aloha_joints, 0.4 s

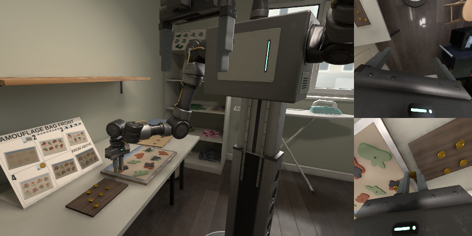R joints 5 9 16 91 40 -101 22, 402 -458 66, 1 -1 -100, 98 20 1, 19. L joints 125 8 -112 84 -78 36 162, 551 99 540, 0 0 -100, 0 100 0, 110. Torso joints 879. Base. Camera 803 311 524, -70 -67 -23, -70 72 2
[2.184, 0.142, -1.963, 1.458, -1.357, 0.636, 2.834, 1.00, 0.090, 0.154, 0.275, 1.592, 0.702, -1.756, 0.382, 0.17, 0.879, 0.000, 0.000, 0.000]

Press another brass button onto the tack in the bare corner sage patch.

[2.184, 0.141, -1.963, 1.456, -1.357, 0.635, 2.834, 1.00, -0.153, 0.102, 0.267, 1.850, 0.735, -1.778, 0.389, 0.00, 0.879, 0.000, 0.000, 0.000]
